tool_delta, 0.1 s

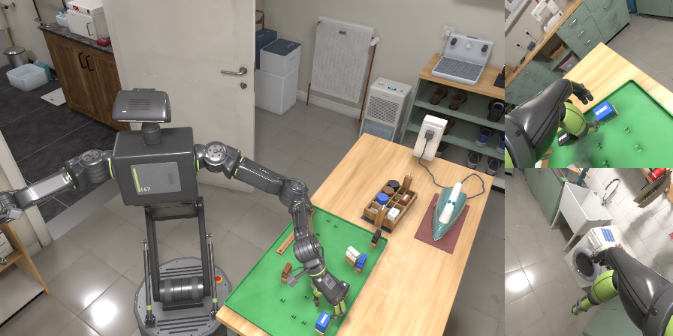R -685 906 620, 0 100 0, -4 0 -100, 96, tips 15 -12 123, 21 106 124, 4 106 125, -13 107 122, -28 104 102. L 235 1150 685, 0 100 0, -78 0 63, 43, tips 15 -18 124, 24 -76 125, 6 -76 125, -10 -40 66, -21 -39 59. Base. Camera 1256, 0 64 77, 100 0 0

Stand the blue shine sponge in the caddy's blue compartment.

R500500500t500500500 L508497507500500492501t500500499i500501500m500500500r500500500l500500500 B500500500
